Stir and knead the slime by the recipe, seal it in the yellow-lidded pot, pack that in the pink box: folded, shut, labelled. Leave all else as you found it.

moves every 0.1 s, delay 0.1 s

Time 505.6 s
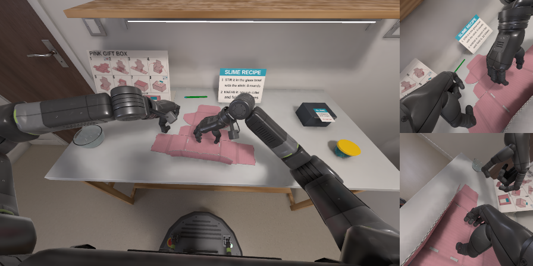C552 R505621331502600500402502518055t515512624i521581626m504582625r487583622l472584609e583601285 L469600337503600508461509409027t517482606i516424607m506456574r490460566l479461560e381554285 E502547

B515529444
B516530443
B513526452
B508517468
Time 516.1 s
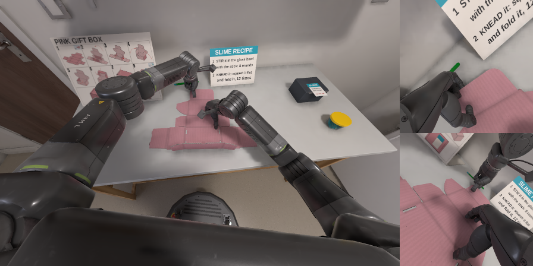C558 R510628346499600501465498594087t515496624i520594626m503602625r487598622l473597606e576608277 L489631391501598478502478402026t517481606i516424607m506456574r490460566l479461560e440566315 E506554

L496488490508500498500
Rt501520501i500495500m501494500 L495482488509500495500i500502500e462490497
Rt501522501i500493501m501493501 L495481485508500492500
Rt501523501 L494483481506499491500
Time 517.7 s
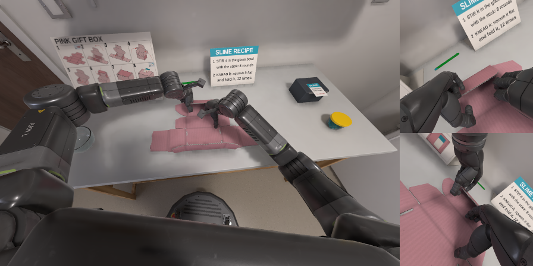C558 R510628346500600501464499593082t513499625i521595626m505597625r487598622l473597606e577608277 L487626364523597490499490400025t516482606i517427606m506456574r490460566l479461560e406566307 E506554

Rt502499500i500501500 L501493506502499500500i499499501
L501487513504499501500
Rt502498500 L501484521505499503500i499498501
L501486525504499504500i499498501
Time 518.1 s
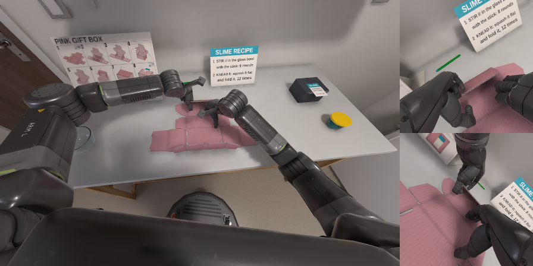C558 R510628346500600501464499593083t513499625i521596625m505597625r487598622l473597606e577608277 L487623367522597494500494400025t516482606i517427607m506456574r490460566l479461560e408564308 E506554

L501492522503499504500
L501496518503500504500e512494506
L501497517503500504500
L501497514502500503500
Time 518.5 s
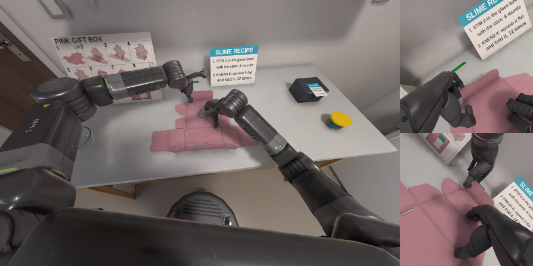C558 R510628346500600501464499593083t514499625i521596625m505597625r487598622l473597606e576608277 L486620376516599498501498400026t516482606i516425608m506456574r490460566l479461560e413562310 E506554

hold
hold
hold
hold
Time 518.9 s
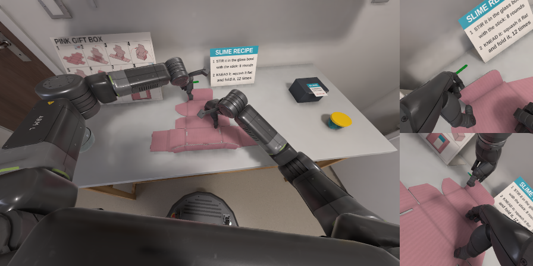C558 R510628346500600501464499593083t514499625i521596625m505597625r487598622l473597606e576608277 L486619379514599499501499400026t516482606i516425608m506456574r490460566l479461560e414562311 E506554

Li500500499
L501498499
hold
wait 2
L494486497502511505500
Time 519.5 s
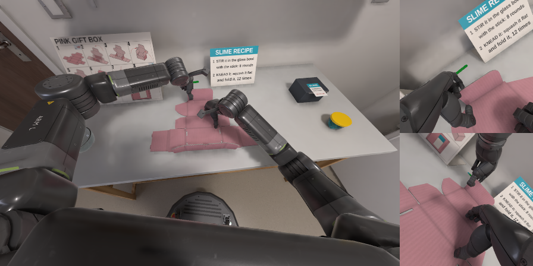C558 R510628346500600501464499593083t514499625i521596625m505597625r487598622l473597606e576608277 L486619379514599499501499400026t516482606i516424607m506456574r490460566l479461560e414562311 E506554

L487474495502523509500
L482471493503528510500
L482480491502529508500
L483489490502529504500e474491487
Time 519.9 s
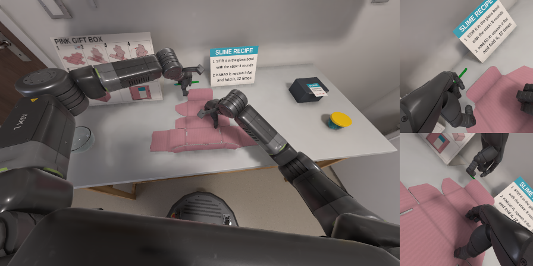C558 R510628346500600501464499593083t514499625i521596625m505597625r487598622l473597606e577608277 L480610377503600500471501404026t516482606i516425607m506456574r490460566l479461560e406555308 E506554

L484496490503530500500e473497485
L483502489503531498500
L483506488503530497500
L485509489502530497500
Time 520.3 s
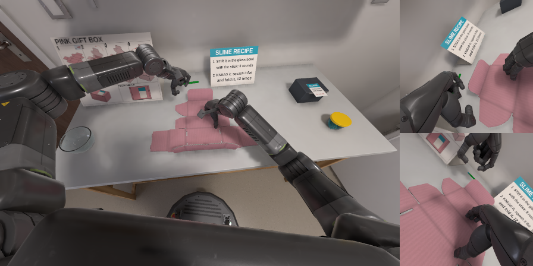C558 R510629346500600501464499593083t514499625i521596625m505597625r487598622l473597606e577608277 L473609373503600504433505426026t516482606i516425607m506456574r490460566l479461560e395556302 E506554

L488512490502530498500
L491520490502531499500
L493527490501531499500
L497533492500531500500
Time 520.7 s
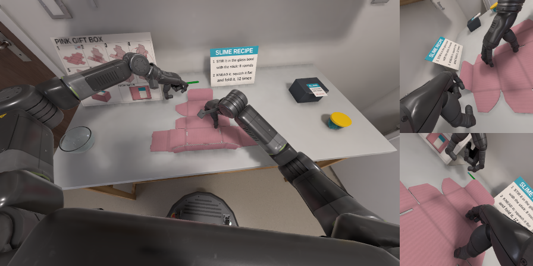C558 R510629346500600501464499593083t513499625i521596625m505597625r487598622l473597606e577608277 L469615369507600504411508456026t516482606i516425607m506456574r490460566l479461560e394562300 E506554

L500533494500529500500
L502522496500519500500
L501508499500508500500
L501500500
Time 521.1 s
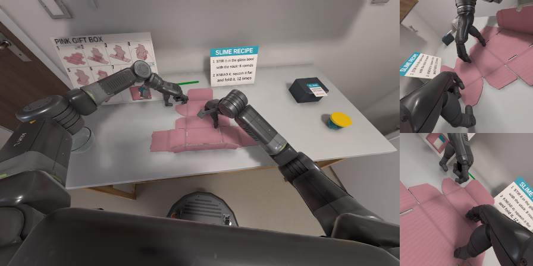C558 R510628346500600501464499593083t514499625i521596625m505597625r487598622l473597606e577608277 L468627366509600501401509493026t516482606i516425607m506456574r490460566l479461560e401571302 E506554

hold
hold
R503513497 L501505500
R503514497499500500500 L501510500
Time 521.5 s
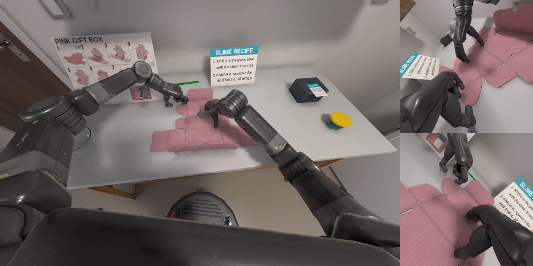C558 R510629346500600501464499593083t514499625i521596625m505597625r487598622l473597606e577608277 L468628367509600501401509493026t516482606i516425607m506456574r490460566l479461560e401572302 E506554

R503515497 L502514500
R503516497498501499500 L502513500500500501500e504503501
R503517497 L501508500e502500501
L502502501
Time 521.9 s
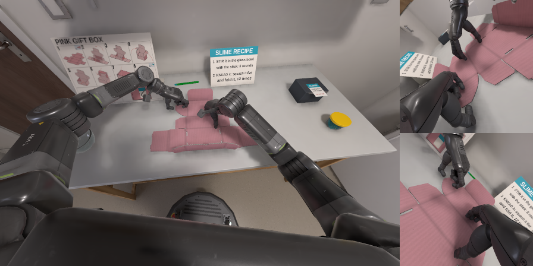C558 R510629347500600500464500593083t513498625i521596625m505596624r487598622l473597606e576608278 L468633367508600501401508493026t516482606i516425607m506456574r490460566l479461560e402573303 E506554

L505501501
L510501501
L512501501
L512500501500500501500
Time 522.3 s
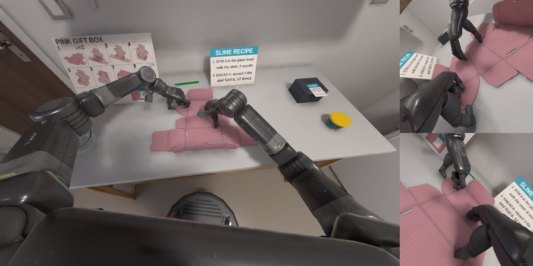C558 R510629347500600500464500593083t513498625i521596625m505596624r487598622l473597606e576608278 L470633367508600501401508493027t517483607i516425607m506456574r490460566l479461560e404573304 E506554

L513498501499500507500
L513496500498501514500
L512494500499501515500
L510495500499500513500t500495498i500500501
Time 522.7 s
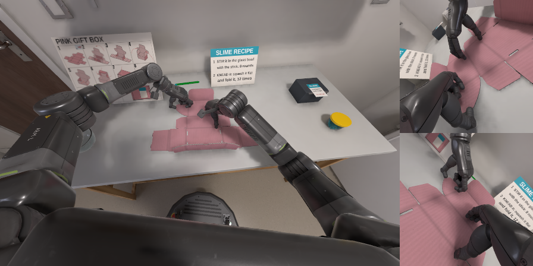C558 R510629347500600501465499594083t513497624i520596626m504595624r487598622l473597606e577608277 L472632367492600500401492493030t516485608i516425607m506456574r490460566l479461560e409569307 E506554

L508496499499500511500
L508496499499500511500t501494497
L509497499499500512500t501493496e516486509
L510498499499500513500i500499500
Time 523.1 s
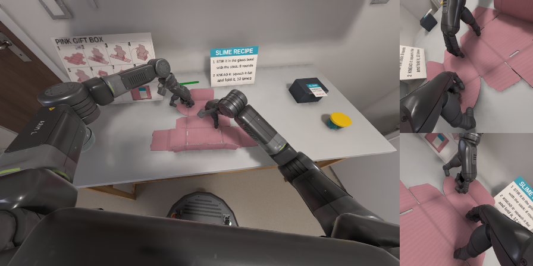C558 R510629347500600501465499594083t513497624i520596626m504595624r487598622l473597606e577608278 L472631368476597499403476493030t515485609i516425607m506456574r490460566l479461560e414564311 E506554

L510498499499500513500t502492495
L511499499499500513500t501491495
L511499499500500513500t502491494
L511500499500500512500t502491493
